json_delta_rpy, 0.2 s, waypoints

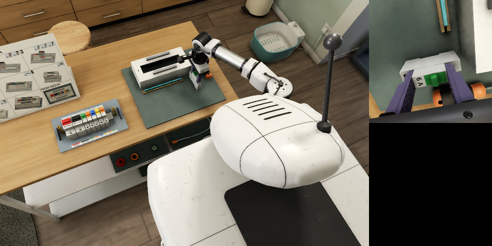R 726 -203 66, 0 0 -100, 100 3 0, 44. Base. Camera 74 230 1118, 38 -24 -89, -40 -91 8

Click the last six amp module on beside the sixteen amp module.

{"arm": {"position": {"x": -0.1, "y": 1.6, "z": 20.2}, "grip": 0.31}, "base": {"forward": -0.1, "left": 0.0, "turn_left": 0.0}}
